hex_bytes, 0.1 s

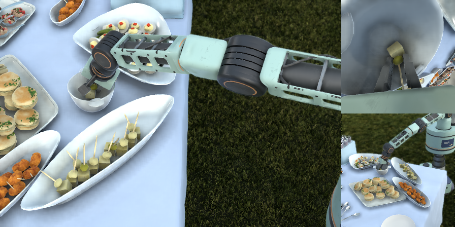R -194 1090 1175, -30 89 35, -88 -40 26, 21. Camera 1866, 2 71 70, 100 -2 0

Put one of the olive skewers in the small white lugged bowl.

7FE805809800800800A9E
